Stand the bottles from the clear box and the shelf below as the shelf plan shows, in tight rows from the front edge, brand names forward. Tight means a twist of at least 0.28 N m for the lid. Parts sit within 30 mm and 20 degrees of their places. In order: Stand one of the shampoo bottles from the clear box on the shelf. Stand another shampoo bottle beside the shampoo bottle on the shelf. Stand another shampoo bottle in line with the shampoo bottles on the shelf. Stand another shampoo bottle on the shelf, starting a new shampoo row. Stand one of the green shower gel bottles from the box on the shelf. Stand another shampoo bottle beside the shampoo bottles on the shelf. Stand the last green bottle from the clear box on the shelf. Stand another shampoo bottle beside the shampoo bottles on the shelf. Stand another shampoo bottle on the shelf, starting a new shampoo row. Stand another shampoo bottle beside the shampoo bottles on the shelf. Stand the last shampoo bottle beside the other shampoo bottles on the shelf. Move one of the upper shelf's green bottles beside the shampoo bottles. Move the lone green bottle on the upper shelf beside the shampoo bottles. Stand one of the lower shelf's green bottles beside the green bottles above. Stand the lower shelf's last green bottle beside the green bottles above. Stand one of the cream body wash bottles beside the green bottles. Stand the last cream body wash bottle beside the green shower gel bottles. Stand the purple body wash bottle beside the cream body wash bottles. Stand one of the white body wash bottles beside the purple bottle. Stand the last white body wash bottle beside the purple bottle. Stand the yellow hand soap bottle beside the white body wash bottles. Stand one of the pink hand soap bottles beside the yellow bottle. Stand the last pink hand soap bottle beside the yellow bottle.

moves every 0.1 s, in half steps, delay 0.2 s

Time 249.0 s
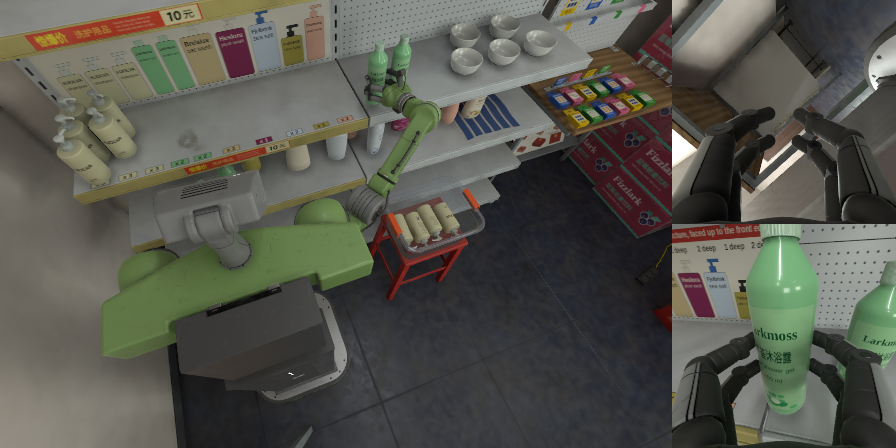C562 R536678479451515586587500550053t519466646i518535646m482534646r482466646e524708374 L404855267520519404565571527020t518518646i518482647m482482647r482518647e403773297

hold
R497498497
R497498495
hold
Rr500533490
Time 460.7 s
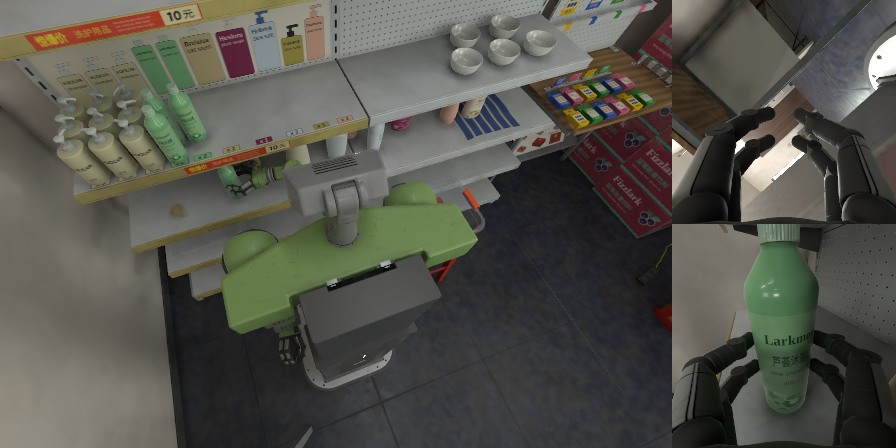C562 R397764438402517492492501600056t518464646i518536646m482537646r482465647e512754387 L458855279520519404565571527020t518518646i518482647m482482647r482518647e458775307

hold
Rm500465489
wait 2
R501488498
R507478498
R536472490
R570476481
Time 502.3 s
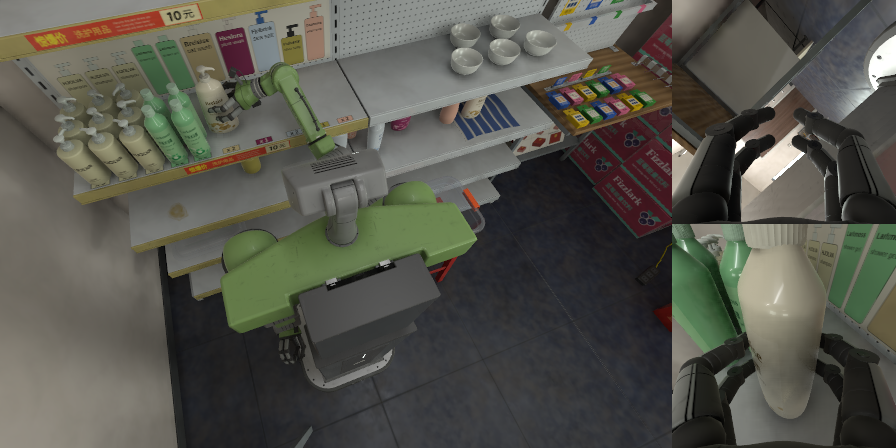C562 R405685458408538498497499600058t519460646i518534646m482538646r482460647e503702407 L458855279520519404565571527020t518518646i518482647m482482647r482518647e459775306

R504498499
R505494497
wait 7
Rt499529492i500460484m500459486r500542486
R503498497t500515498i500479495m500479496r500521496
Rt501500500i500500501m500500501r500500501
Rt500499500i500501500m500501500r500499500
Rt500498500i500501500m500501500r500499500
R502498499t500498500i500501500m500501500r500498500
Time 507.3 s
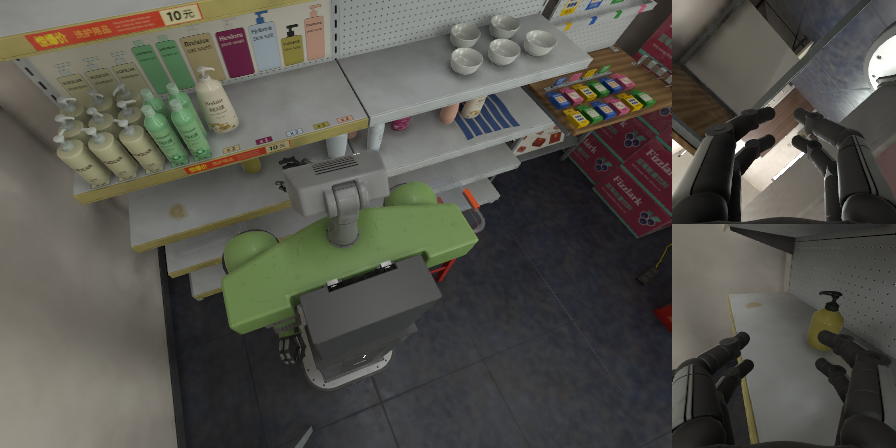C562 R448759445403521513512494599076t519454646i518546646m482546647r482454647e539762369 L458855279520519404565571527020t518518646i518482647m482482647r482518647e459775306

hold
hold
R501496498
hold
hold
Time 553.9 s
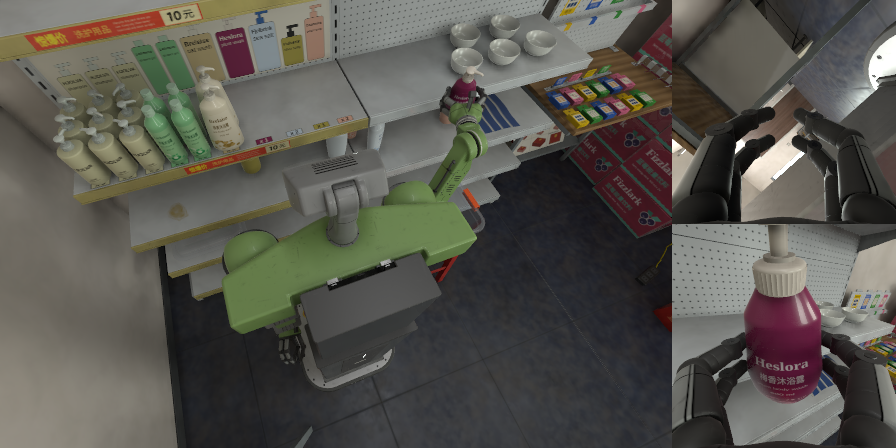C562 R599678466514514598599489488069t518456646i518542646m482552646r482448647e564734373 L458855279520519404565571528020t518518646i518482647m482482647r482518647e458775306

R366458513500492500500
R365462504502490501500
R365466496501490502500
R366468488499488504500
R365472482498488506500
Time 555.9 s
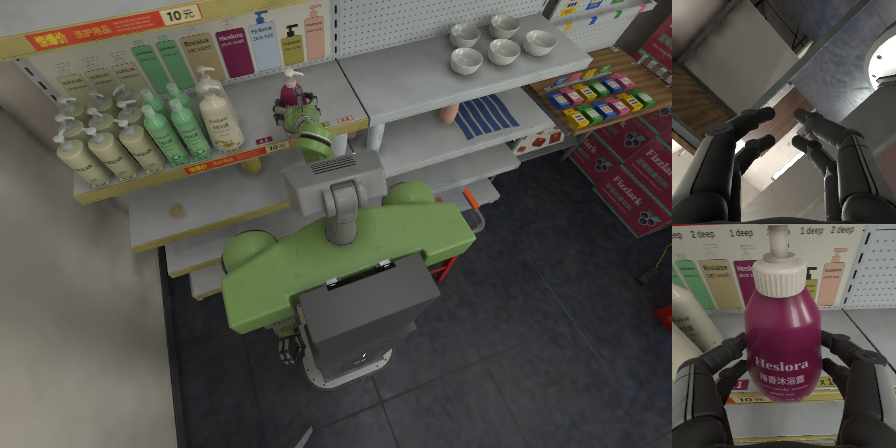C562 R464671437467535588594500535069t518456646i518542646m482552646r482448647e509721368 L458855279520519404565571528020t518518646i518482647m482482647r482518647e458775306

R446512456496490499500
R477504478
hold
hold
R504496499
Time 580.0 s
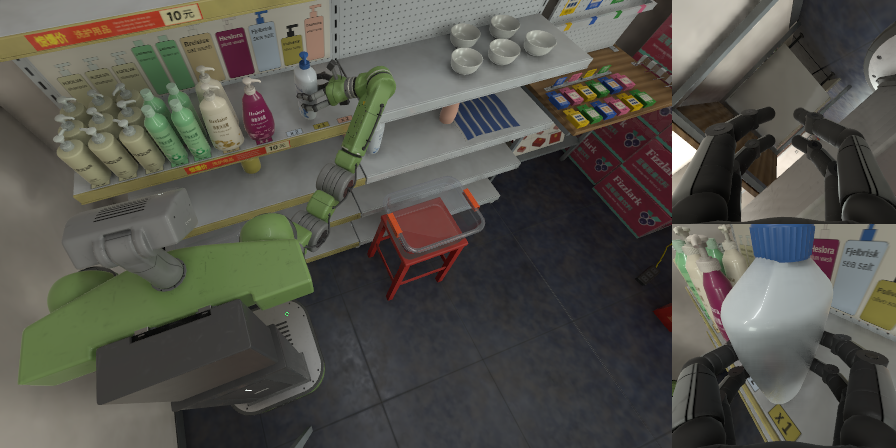C562 R479678463413538532535501594063t518463646i518543646m482537646r482462646e501701391 L374855256521519404565571528020t518518646i518482647m482482647r482518647e374775283

hold
hold
R493504508503500499500
R489512522
R484520533
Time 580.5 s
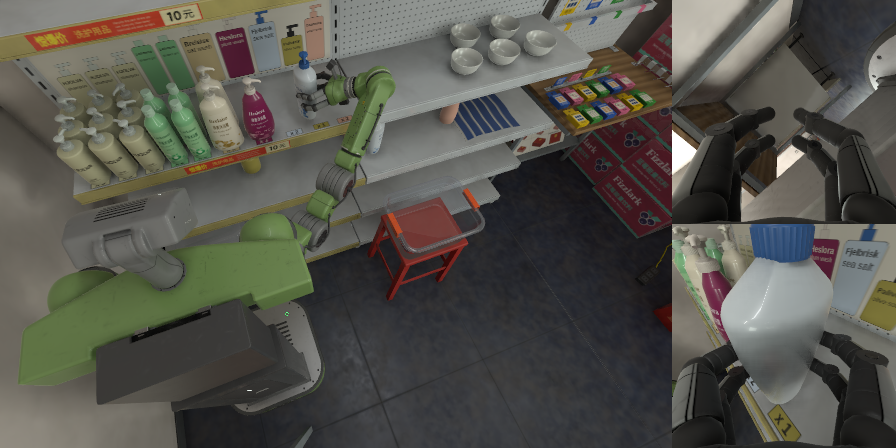C562 R478678464413538532535500594063t518463646i518543646m482537646r482462646e501701391 L374855255521519404565571528020t518518646i518482647m482482647r482518647e374775283

R482522538
R482520536
R487512529503500499500
R489506522
R491504514
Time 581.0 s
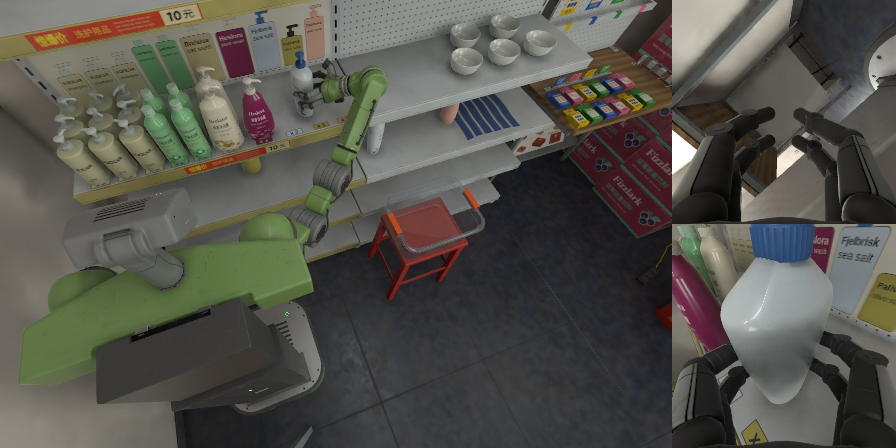C562 R474685474413538532534500594063t518463646i518543646m482537646r482462646e498702396 L374855256521519404565571528020t518518646i518482647m482482647r482518647e374775283

R496504507
R498504499
hold
R499498496500500500500
hold
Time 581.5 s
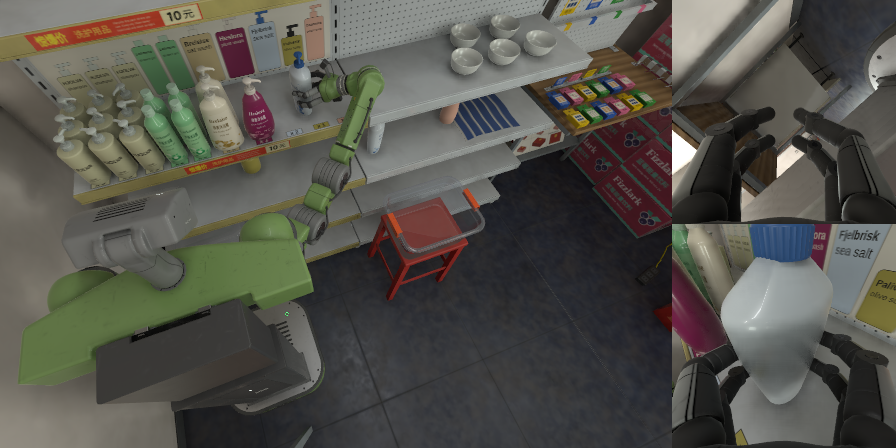C562 R473687477413538532534499594063t518463646i518543646m482537646r482462646e497702397 L374855255521519404565571528020t518518646i518482647m482482647r482518647e374775283

hold
R499500496t500514497i500476496m500476494r500522496
Rt499500500i500500501m500499500r500501500
Rt500499500i500501500m500501500r500499500
Rt500498500i500501500m500501500r500499500
Rt500498500i500501500m500501500r500498500
Rt500498500i500501500m500501500r500498500
R499498497t500491501i500507500m500509500r500491501
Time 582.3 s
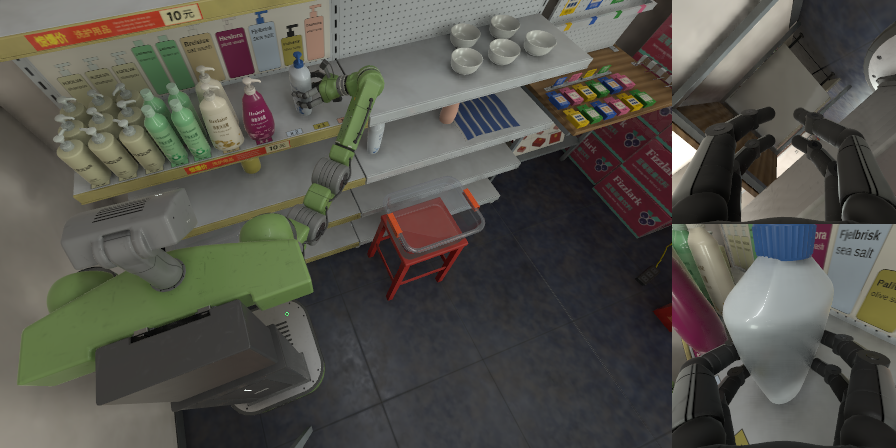C562 R473687477413538532534499594069t518461646i518546647m482540646r482460646e497702397 L374855255521519404565571528020t518518646i518482647m482482647r482518647e374775283

Rt500486501i500512500m500514500r500487501
Rt500483501i500516500m500518500r500484500
Rt500486500i500514500m500515500r500486500
Ri500507500
Ri500501500
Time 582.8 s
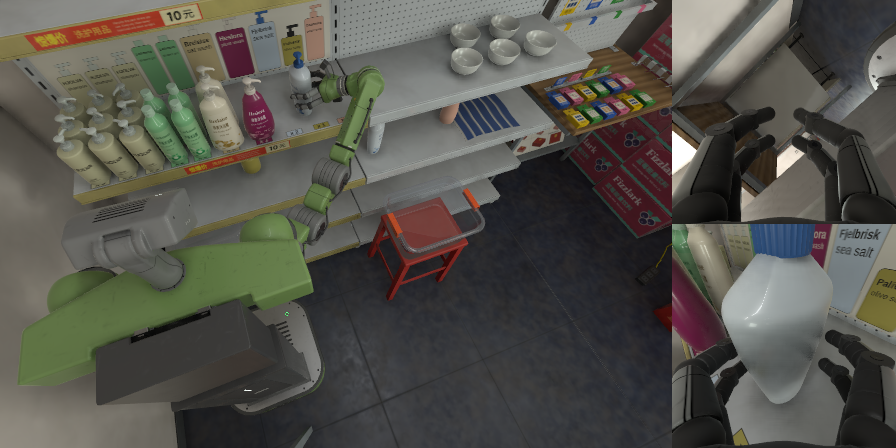C562 R473687477413538532534499594100t518444647i518560647m482556647r482445647e497702397 L374855255521519404565571528020t518518646i518482647m482482647r482518647e374775283

Ri500498500
hold
hold
hold
R499498497501506503500
R499498496503516505500
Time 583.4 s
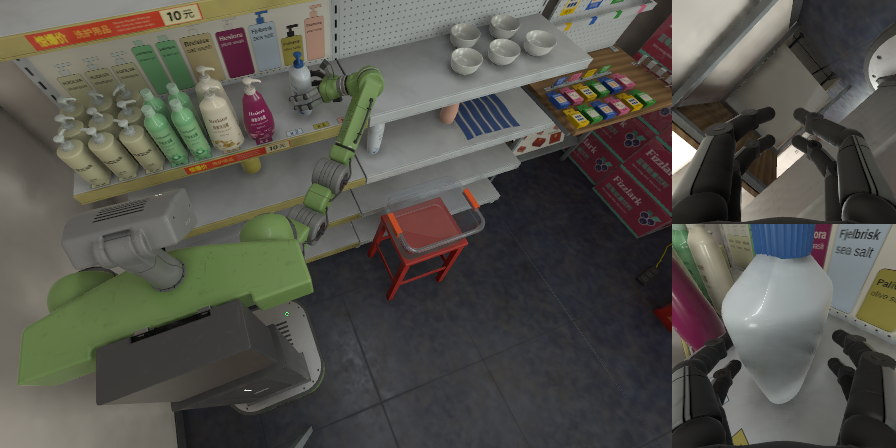C562 R473687477413538532534499594108t518438647i518562647m482562647r482438647e497702397 L374855255521519404565571528020t518518646i518482647m482482647r482518647e374775283

R498500493505530510500
R496500492508542513500e488600465
R496500492510552516500
R495500490510558514500
R493498489511560512500
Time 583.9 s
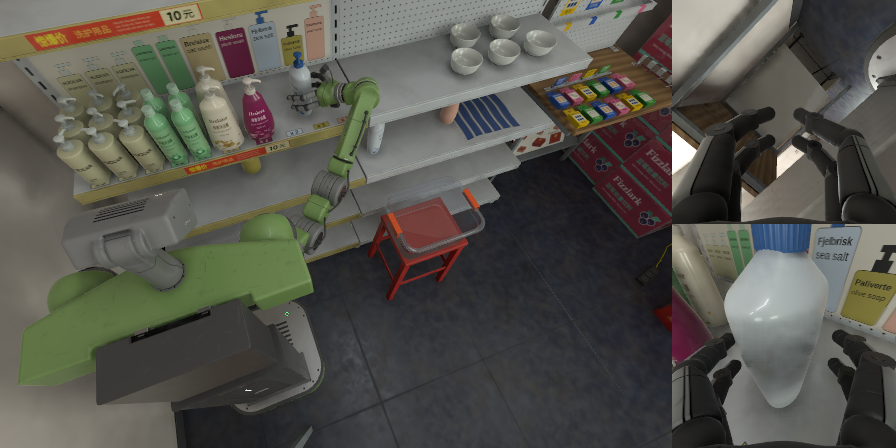C562 R473687477422530554556499583108t518438647i518562647m482562647r482438647e495721390 L374855256521519404565571528020t518518646i518482647m482482647r482518647e374775282

R492498491510558509500
R494498494508556507500
R493500496505554504500
R493498496504552501500
R493498496502550501500
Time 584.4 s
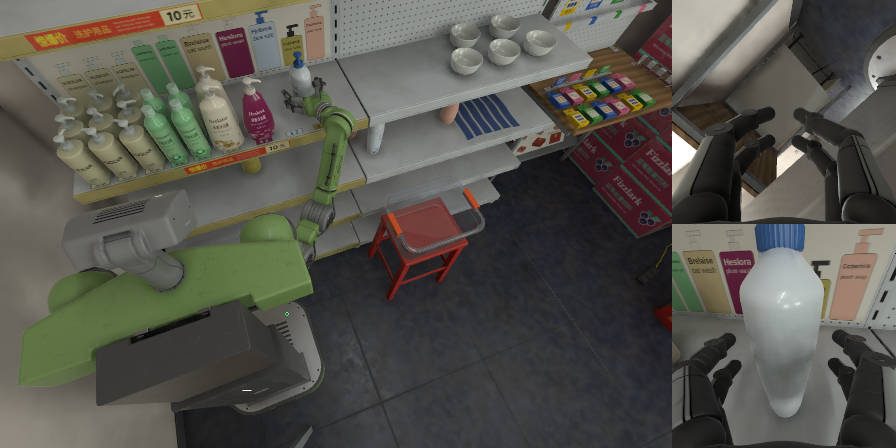C562 R473687476458519589590500543108t518438647i518562647m482562647r482438647e482739379 L374855255521519404565571528020t518518646i518482647m482482647r482518647e374775282

R495498496500544500500
R495498496500538500500
R497498497501526498500
R499498497501512498500
hold
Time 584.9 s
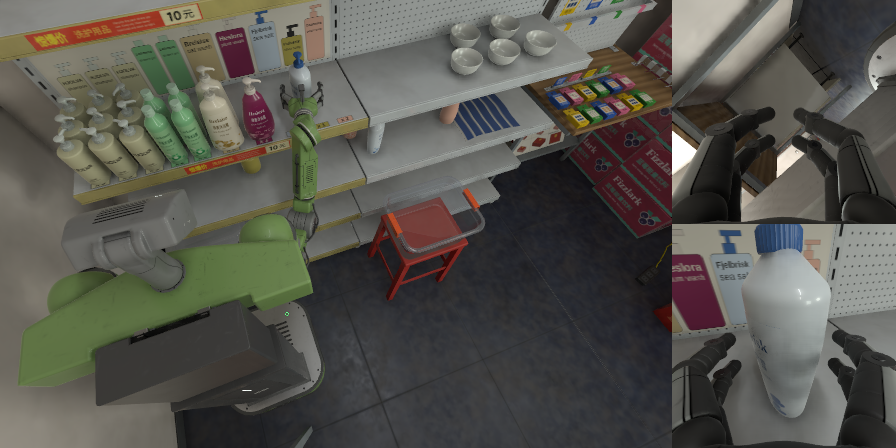C562 R473687476494517598600501506108t518438647i518562647m482562647r482438647e469743377 L374855255521519404565571528020t518518646i518482647m482482647r482518647e374775282

hold
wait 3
R501498496
hold
hold
R501498498
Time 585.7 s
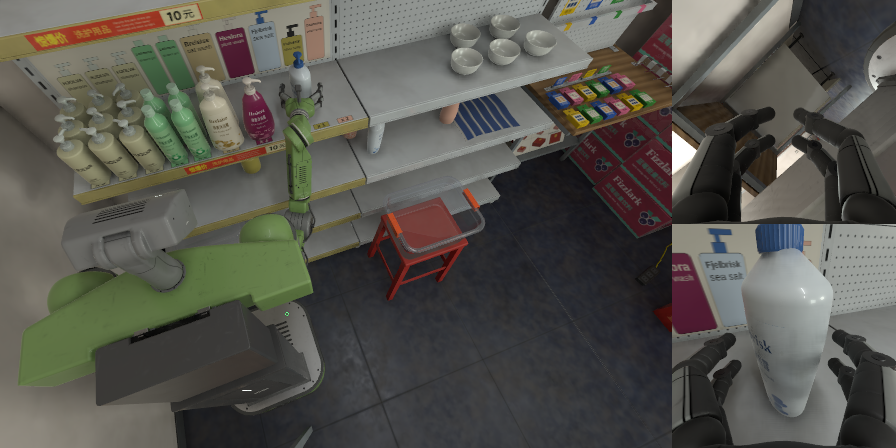C562 R473687476497517598600500503108t518438647i518562647m482562647r482438647e469743377 L374855255521519404565571528020t518518646i518482647m482482647r482518647e374775282

hold
Rt500503500i500499500m500498500r500501500
Rt500505500i500496500m500495500r500504500
hold
Rt500503500i500496500m500495500r500504500
Ri500496500m500495500r500504500
Rt500502500i500496500m500495500r500504500
Rt500502500i500496500m500495500r500504500
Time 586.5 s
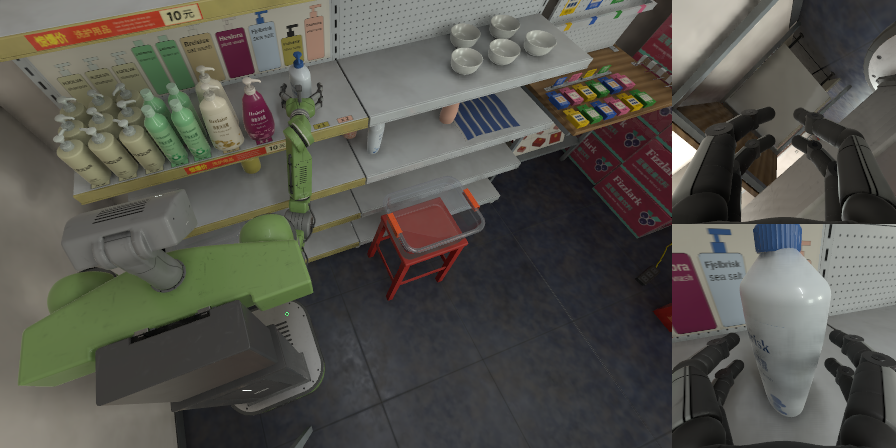C562 R473687476497517598600500503099t518443647i518558647m482556647r482442647e469743377 L374855255521519404565571528020t518518646i518482647m482482647r482518647e374775282

Rt500503500i500496500m500495500r500504500
Rt500503500i500496500m500495500r500504500
Rt500503500i500496500m500495500r500504500
Rt500503500i500496500m500495500r500504500
Rt500504500i500496500m500495500r500504500
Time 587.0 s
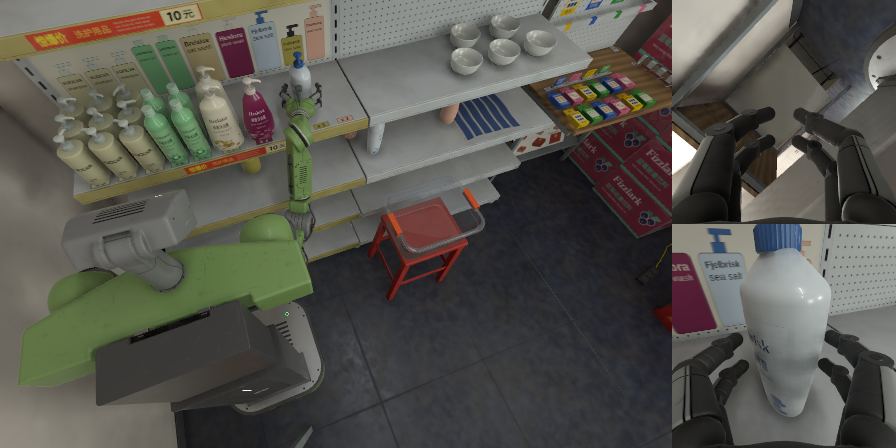C562 R473687476497517598600500503088t518447646i518552647m482548647r482449647e469743377 L374855255521519404565571528020t518518646i518482647m482482647r482518647e374775282

Rt500504500i500496500m500495500r500504500
Rt500504500i500496500m500495500r500504500
Rt500503500i500496500m500495500r500504500
Rt500503500i500496500m500495500r500504500
Rt500503500i500496500m500495500r500505500
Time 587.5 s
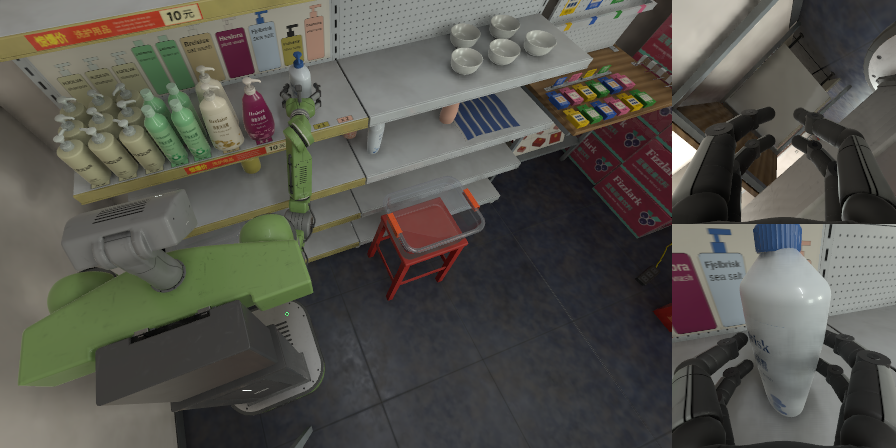C562 R473687476497517598600500503077t518453646i518546647m482541647r482455647e469743377 L374855255521519404565571528020t518518646i518482647m482482647r482518647e374775282

Rt500504500i500495500m500495500r500505500
Rt500505500i500495500m500495500r500505500
Rt500505500i500495500m500499500r500505500
Rt501500500i500495500m500501500r500505500
Rt500499500i500495500r500500499
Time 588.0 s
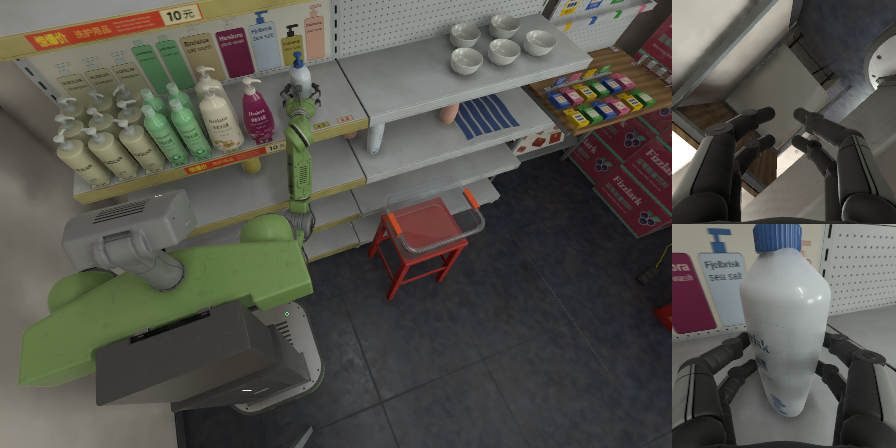C562 R473687476497517598600500503066t518458647i518539647m482537647r482460647e469743377 L374855255521519404565571528020t518518646i518482647m482482647r482518647e374775282

Rt500506500i500492499m500491499r500508499
Rt500519497i500475494m500474494r500526494
Rt500530493i500460486m500460486r500541487
Rt500533491i500457483m500457483r500544483
Ri500458484
Rm500458484r500543484
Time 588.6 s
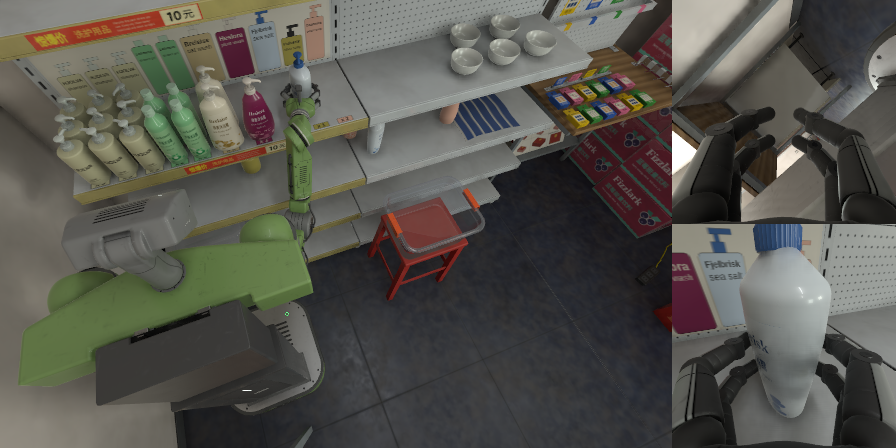C562 R473687476497518598600500503060t518460646i518536646m482535646r482463646e469743377 L374855255521519404565571528020t518518646i518482647m482482647r482518647e374775282

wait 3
R499484496
R499464496
R497416495e505446544
R498376493502500501500
R497366491
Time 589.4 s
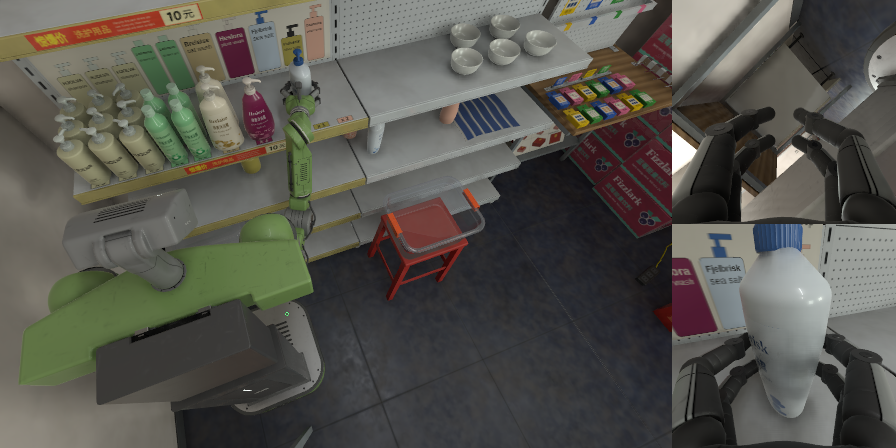C562 R473680477497518598600500503060t518460646i518536646m482535646r482463646e470738381 L374855256521519404565571528020t518518646i518482647m482482647r482518647e374775282

R499388491
R500432494
R499472496
hold
hold
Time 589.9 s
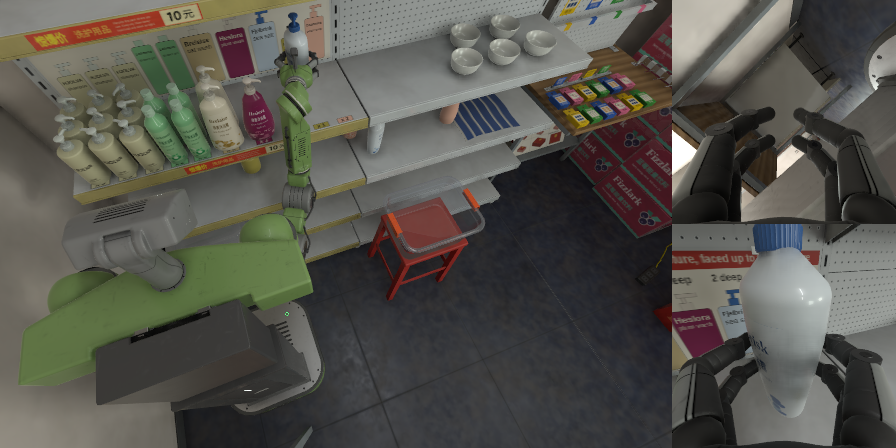C562 R473658476497518598600500503060t518460646i518536646m482535646r482463646e471720390 L374855255521519404565571528020t518518646i518482647m482482647r482518647e374775282

B500498500
B500490500
R499494496 B500476500
B499462500
B499454500
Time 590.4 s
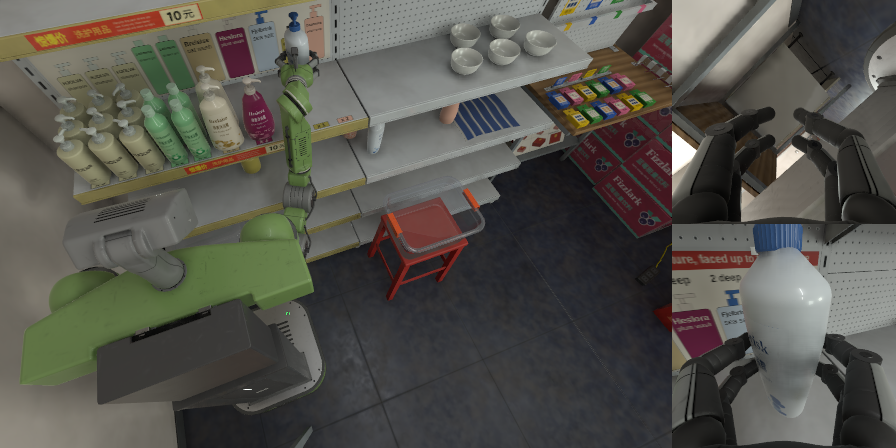C562 R475658477497517599600500503060t518460646i518536646m482535646r482463646e475720391 L377856257521519404565570528020t518518646i518482647m482482647r482518647e378775284

B499455500
B499464500
B499480500
R481488488
hold
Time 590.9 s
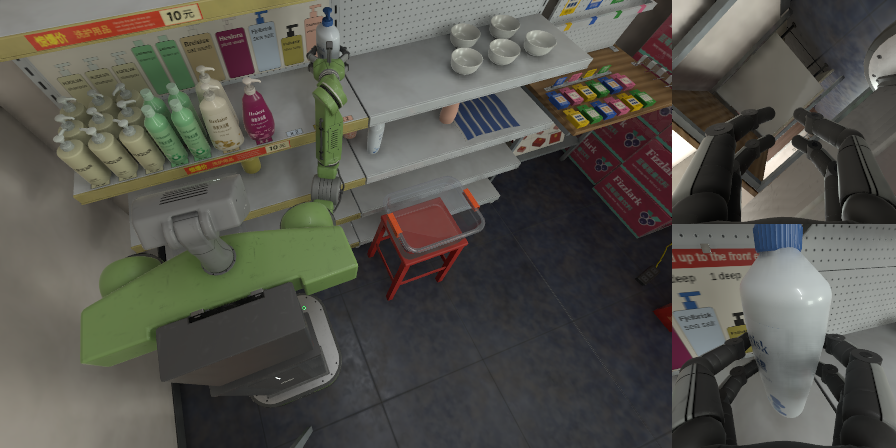C562 R498659485497518598600501503060t518460646i518536646m482535646r482463646e493720397 L397855264520519404565571528020t518518646i518482647m482482647r482518647e396775290

hold
hold
hold
hold
hold
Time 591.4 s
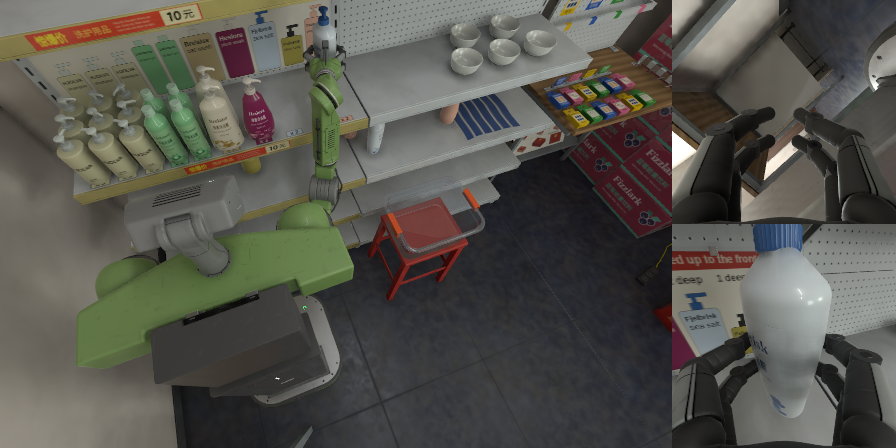C562 R495658484497517598600500503060t518460646i518536646m482535646r482463646e493720397 L396855263521519404565571528020t518518646i518482647m482482647r482518647e396775290

hold
hold
hold
R495502490501486498500
R486508485501470496500
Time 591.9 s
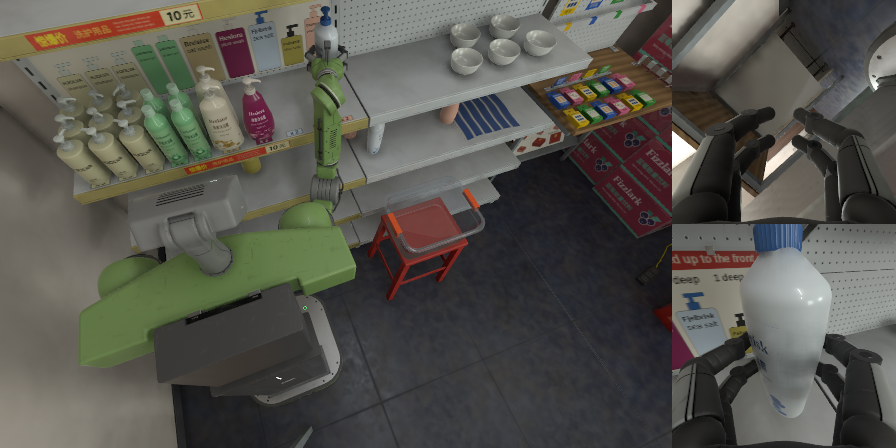C562 R495658484497517598600500503060t518460646i518536646m482535646r482463646e493720397 L396855263521519404565571528020t518518646i518482647m482482647r482518647e396775290

R479516481500454494500
R473520479500444494500
R471524478500440494500
R472528483499438496500
R476532484499436497500
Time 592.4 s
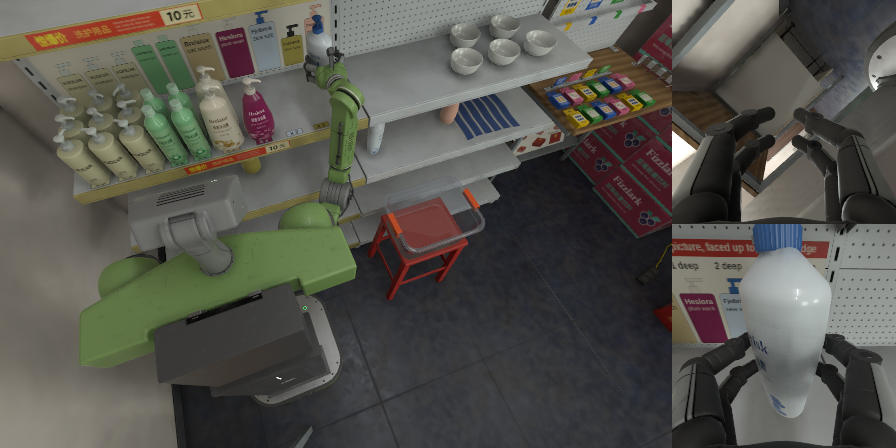C562 R489664480460519590591495541060t518460646i518536646m482535646r482463646e504722394 L396855263521519404565571528020t518518646i518482647m482482647r482518647e396775290

R478532483498434499500
R483532480497432501500
R485530481497432503500
R491530482496432505500
R491528481496434505500
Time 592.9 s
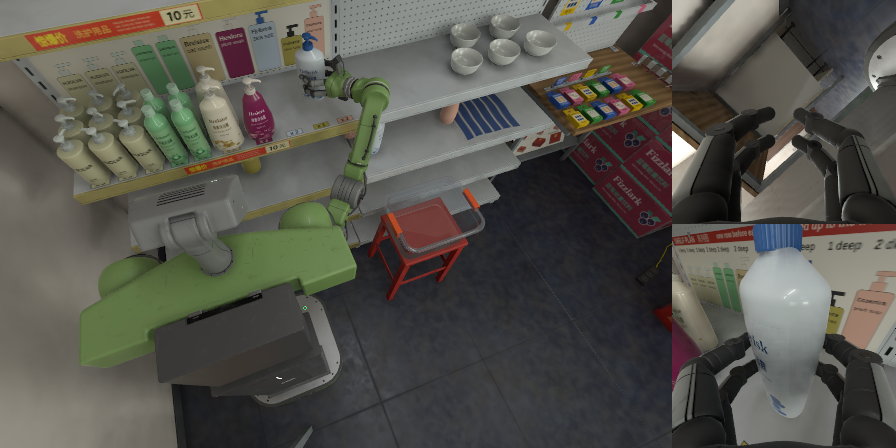C562 R483674475417520553553496585060t518460646i518536646m482535646r482463646e513718396 L396855263521519404565571528020t518518646i518482647m482482647r482518647e396775290

R495522484498444506500
R496514486498456506500
R497504491499476502500
R496498492500492500500
hold
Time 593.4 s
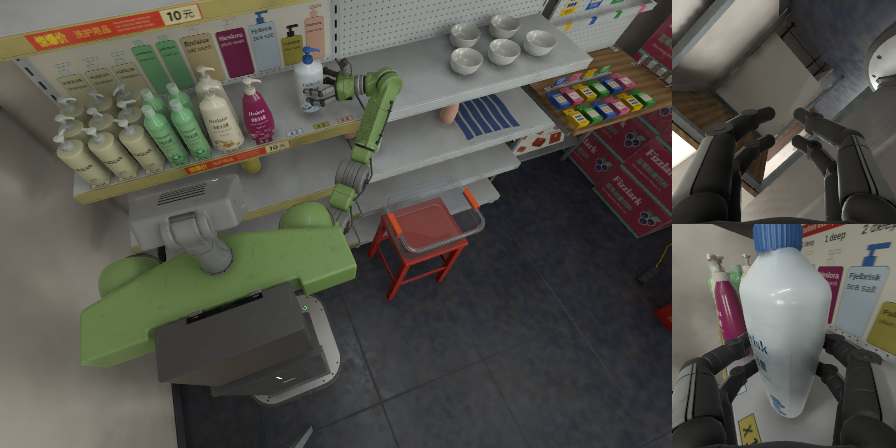C562 R481680471402517512512499599059t518460646i518536646m482535646r482463646e515708403 L396855263521519404565571528020t518518646i518482647m482482647r482518647e396775290

hold
hold
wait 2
R497496495
hold
hold
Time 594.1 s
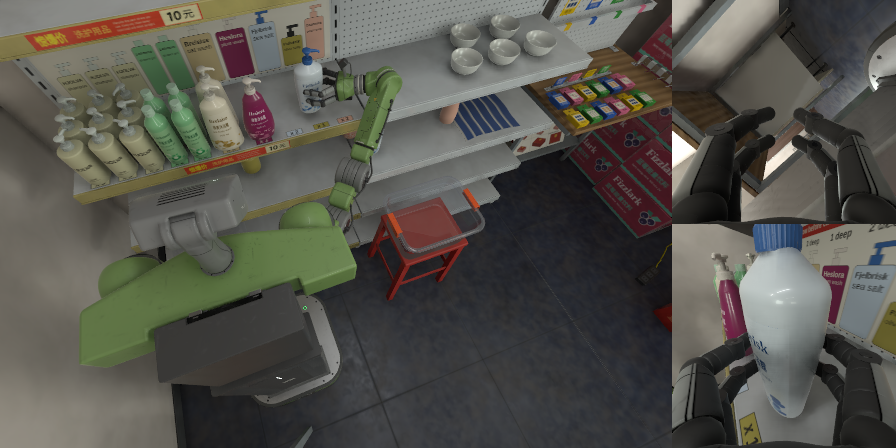C562 R481680471402517512512500599059t518460646i518536646m482535646r482463646e515708403 L396855263521519404565571528020t518518646i518482647m482482647r482518647e396775290

hold
R484498497
R467502498
R452508500498498499500
R443510501
R441510502
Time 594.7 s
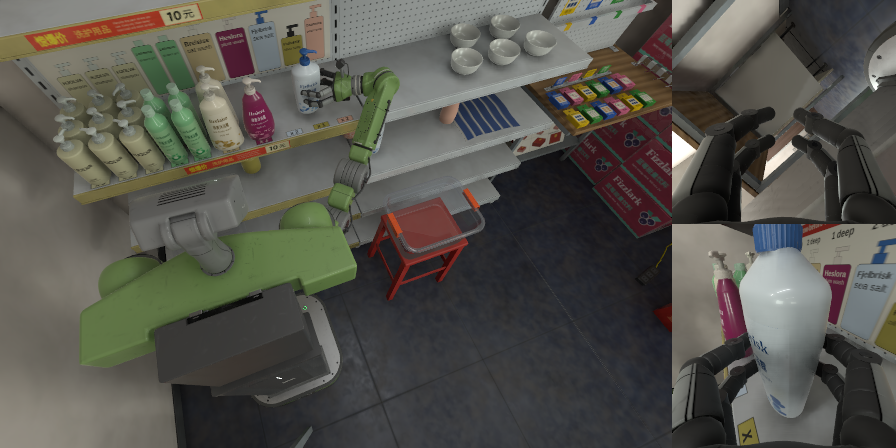C562 R477681471402517512512500599059t518460646i518536646m482535646r482463646e512711403 L396855263521519404565571528020t518518646i518482647m482482647r482518647e396775290

R443510501
R449508501
R458506500501502498500
R467504498e484516505
R477502499500500500500i499458485r499543483
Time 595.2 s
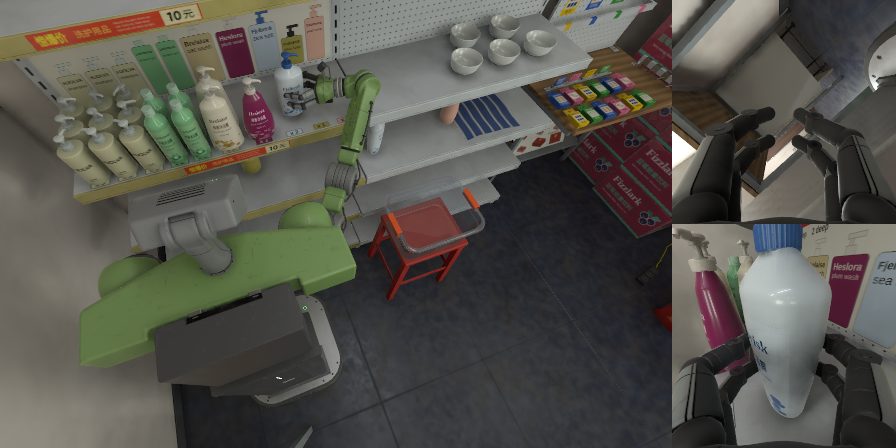C562 R462685473402518511511500599059t518460646i518536646m482535646r482463646e504716404 L396855263521519404565571528020t518518646i518482647m482482647r482518647e396775290

R486504498
R495504496
R499502496
hold
hold
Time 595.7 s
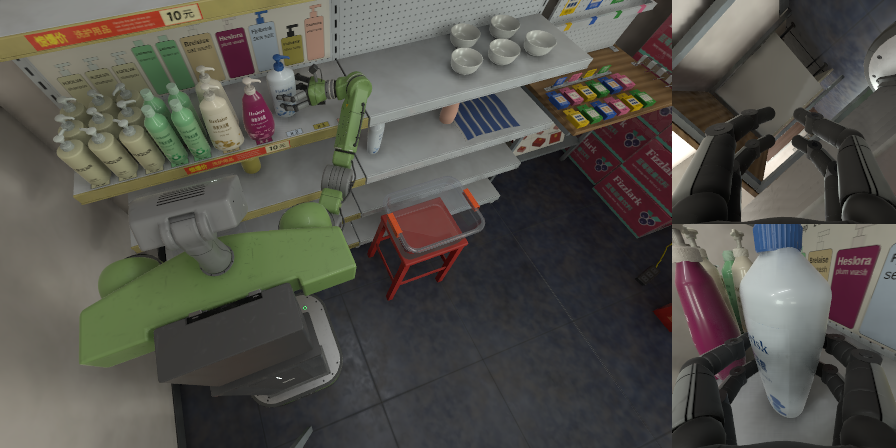C562 R458687473402518511511501599059t518460646i518536646m482535646r482463646e503718404 L396855263521519404565571528020t518518646i518482647m482482647r482518647e396775290

R499498496t500516497i500478495m500477495r500523494
Rt500501500i500499500m500499500r500501500
Rt500499500i500501500m500501500r500499500
R499498497t500499500i500501500m500501500r500499500
Rt500499500i500501500m500501500r500499500
Rt500498500i500502500m500502500r500498500
Rt500496500i500507500m500507500r500495500
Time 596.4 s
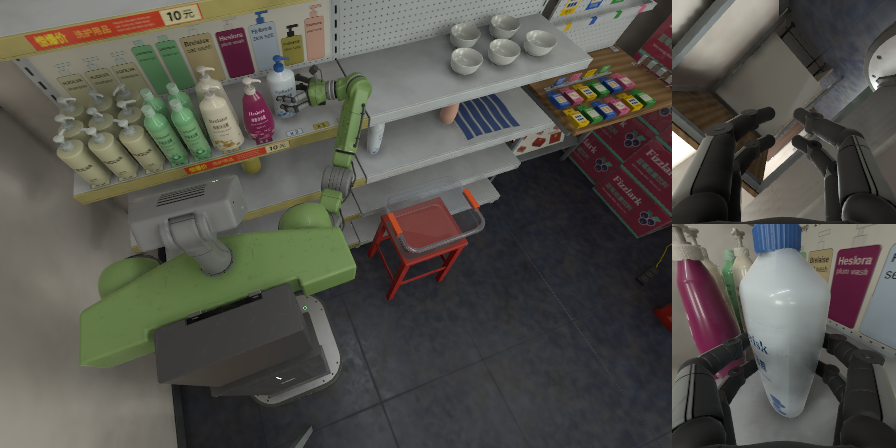C562 R458687473402518511511500599066t518457646i518538646m482538646r482460646e503718404 L396855263521519404565571528020t518518646i518482647m482482647r482518647e396775290

Ri500506500
Rt500499500r500497500
Rt500502500i500501500
R508498496
R521496494
R535494494
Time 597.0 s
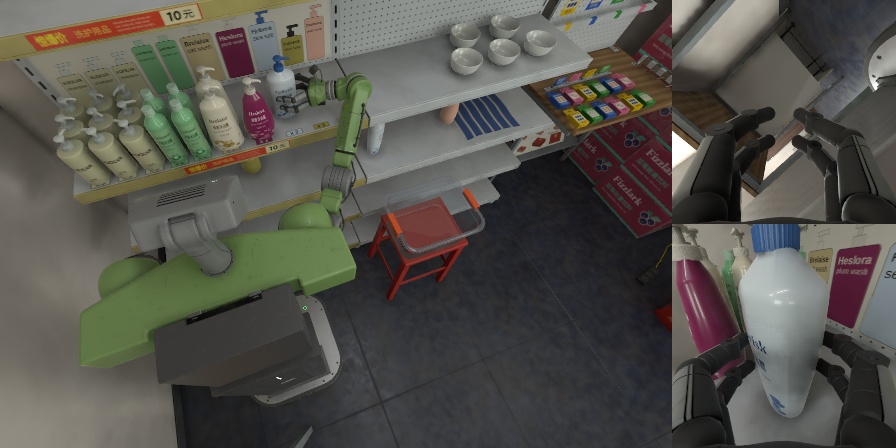C562 R459687473402518511511501599073t518455646i518544646m482544646r482456646e503718404 L396855263521519404565571528020t518518646i518482647m482482647r482518647e396775290

R545494491
R557494491
R573492489
R577492488
R571492488
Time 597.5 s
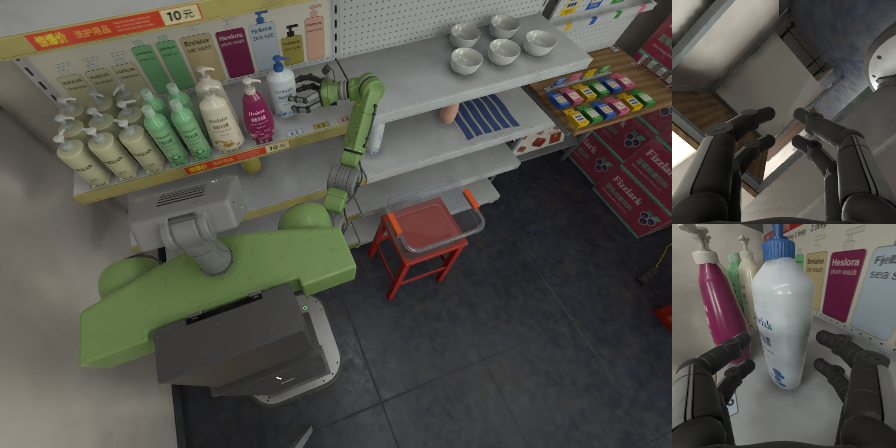C562 R472686472402518511512500599072t518456646i518544646m482544646r482456646e510715403 L396855263521519404565571528020t518518646i518482647m482482647r482518647e396775290

R549494492
R521496494
hold
R497498497
hold
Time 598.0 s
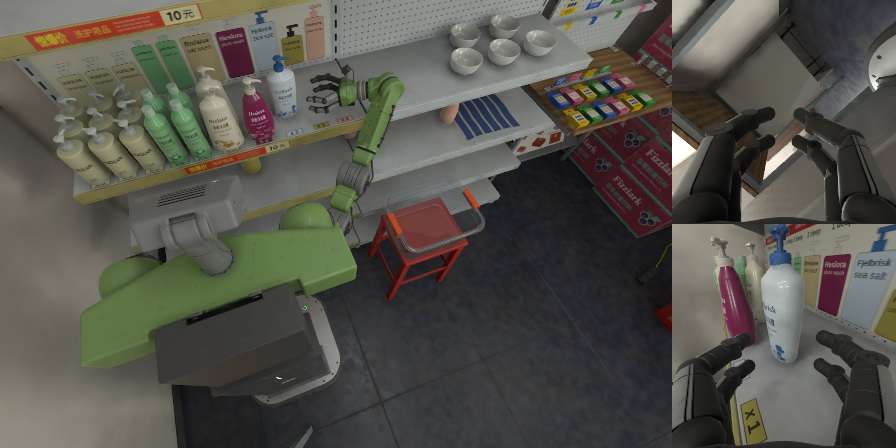C562 R483685470402518511512500599072t518456646i518544646m482544646r482456646e516712402 L396855263521519404565571528020t518518646i518482647m482482647r482518647e396775290

B500497500
B500489500
B500477500
B500465500
B499455500
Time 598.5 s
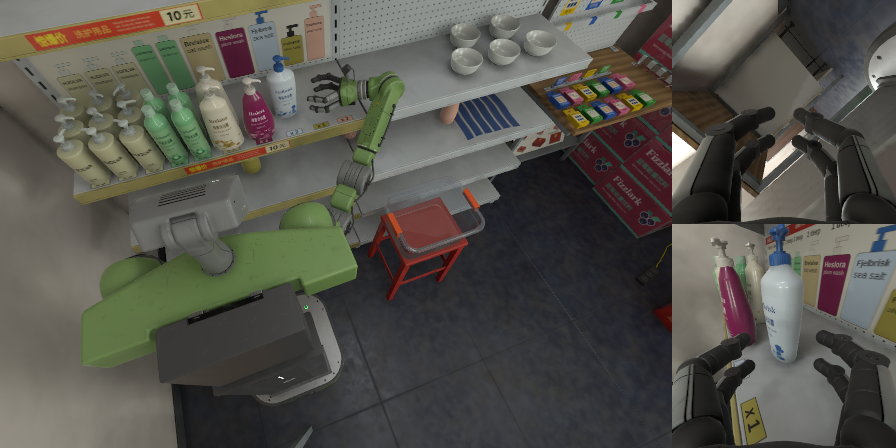C562 R486684471402519511511500599072t518456646i518544646m482544646r482456646e520712404 L400856264521519404565570528020t518518646i518482647m482482647r482518647e400775291

B499447500
B500441500
B500439500
B499440500
B499443500
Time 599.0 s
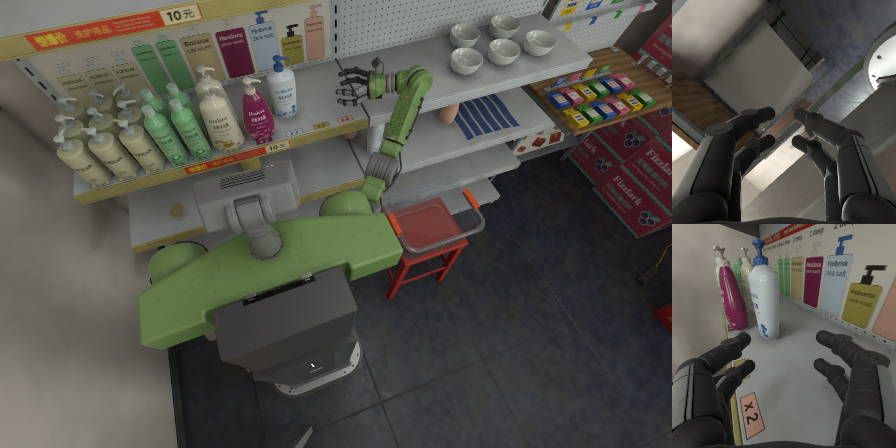C562 R513685481402518511512500599072t518456646i518544646m482544646r482456646e546712413 L426855274521519404565571528020t518518646i518482647m482482647r482518647e426775301

B500449500
B500457500
B500467500
B500478500
B500490500
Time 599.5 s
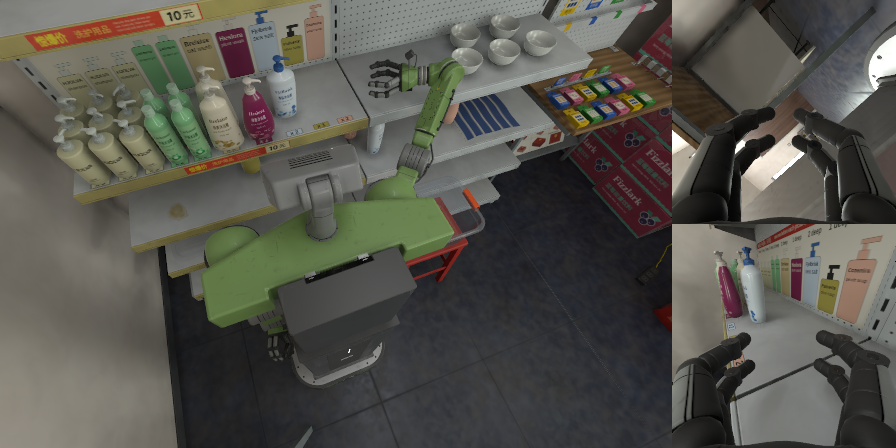C562 R538685490402518511511501599072t518456646i518544646m482544646r482456646e569712422 L450855283521519404565571528020t518518646i518482647m482482647r482518647e450776309

hold
hold
hold
hold
hold
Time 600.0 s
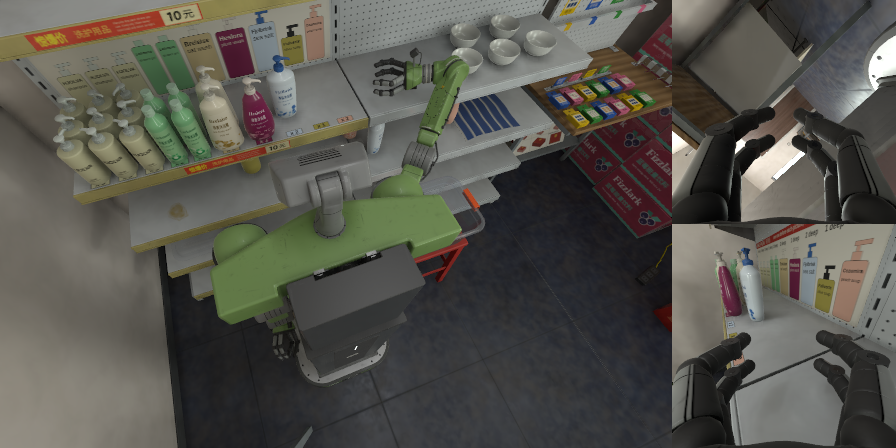C562 R538685490402518511511500599072t518456646i518544646m482544646r482456646e572712423 L452855283521519404565570528020t518518646i518482647m482482647r482518647e452775310

hold
hold
hold
R531496482513506498500t500496500i500505500m500505500r500495500
R570496470528514498500t500490500i500511500m500511500r500490500
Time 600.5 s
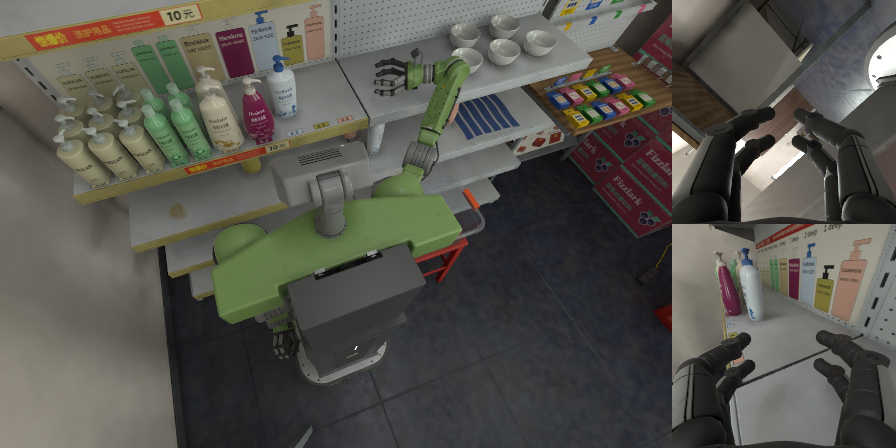C562 R539685491402518511511501599072t518456646i518544646m482544646r482456646e572712423 L452855283521519404565571528020t518518646i518482647m482482647r482518647e452775310

R603500459538522493500t500485500i500515500m500515500r500485500
R619508455541526490500t500487500i500513500m500513500r500487500
R624516459538530485500i500508500
R624526465531532480500r500496500
R623534469521532479500
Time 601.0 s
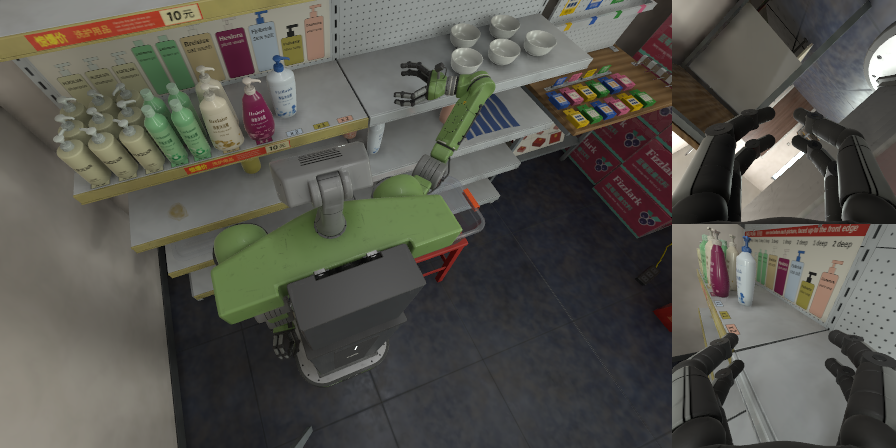C562 R565687482409518536530469590105t518439647i518560647m482560646r482440647e584720411 L452855283521519404565571528020t518518646i518482647m482482647r482518647e452775310

R620540470513532479500
R618546470506532481500
R615552469501530484500
R609560467496528486500
R603570465490524491500
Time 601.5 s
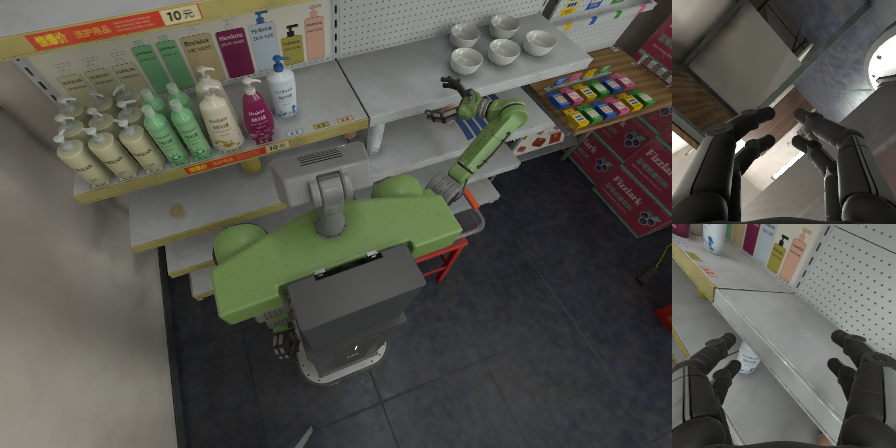C562 R598699475427527563547453575107t518438646i518561647m482561646r482438647e594726398 L452855283521519404565571528020t518518646i518482647m482482647r482518647e452775310

R586586466484520499500
R563602473479514506500
R520614496477504514500
R479616519477494520500
R443608541479486521500
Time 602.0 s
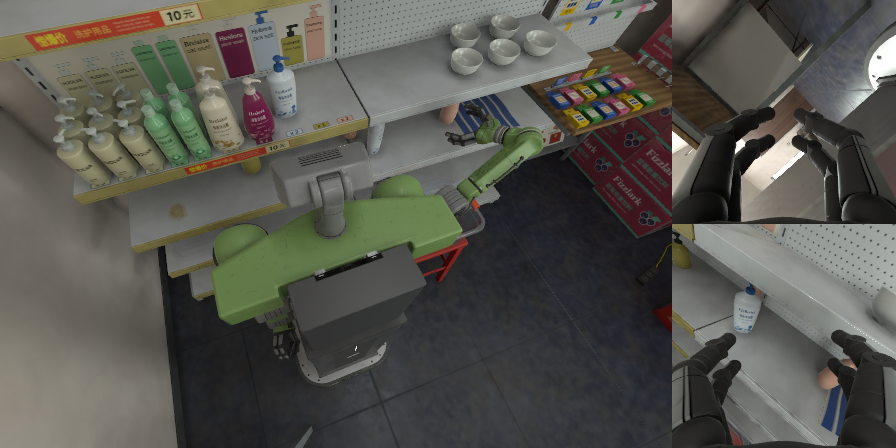C562 R617723469436536568558465574107t518438646i518561647m482561646r482438647e597732390 L452855283521519404565571528020t518518646i518482647m482482647r482518647e452775310

R421594551479482519500
R408582553481480515500
R403574549482480511500
R396570543483480507500
R396566539484478505500
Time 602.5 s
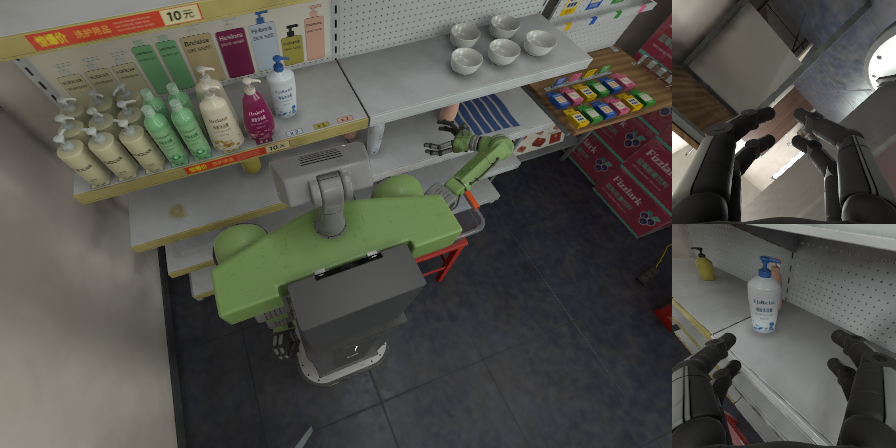C562 R597748481421535550549488587107t518438646i518561647m482561646r482438647e590737399 L452855283521519404565571528020t518518646i518482647m482482647r482518647e452775310

R405556529486480504500
R423542520489484501500
R455524509494492500500
hold
R499496497500500500500
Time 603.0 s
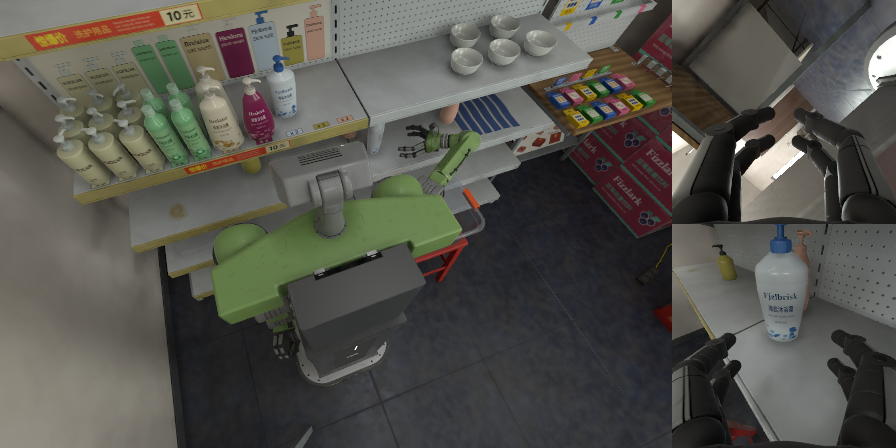C562 R576762488413537532535500594107t518438646i518561647m482561646r482438647e582739407 L452855284521519404565571528020t518518646i518482647m482482647r482518647e452775310

hold
R496498499
R477500507
R453500515
R435502522
